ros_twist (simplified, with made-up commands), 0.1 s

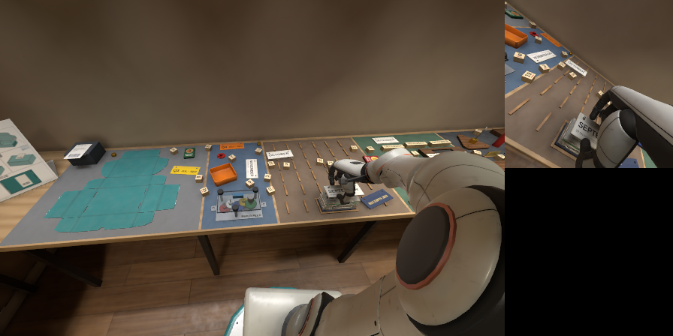R 501 -152 853, 1 0 -100, 99 11 1, 30, tips 23 32 157, 23 102 159, 9 64 89, -15 61 79, -31 59 72. Base. Camera 23 159 1433, 72 2 -69, 3 -100 0

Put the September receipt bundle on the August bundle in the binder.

twist: {linear: {x: -0.005, y: 0.003, z: -0.004}, angular: {x: 0.00, y: 0.05, z: 0.00}}
gripper: {position: 0.015}
thumb: {thumb_x: 0.000, thumb_y: 0.000, thumb_z: 0.000}
index: {index_x: 0.000, index_y: 0.000, index_z: 0.000}
middle: {middle_x: 0.000, middle_y: 0.000, middle_z: 0.000}
ring: {ring_x: 0.000, ring_y: 0.000, ring_z: 0.000}
little: {little_x: 0.000, little_y: 0.000, little_z: 0.000}
cmd_vel: {linear: {x: 0.000, y: 0.000}, angular: {z: 0.00}}
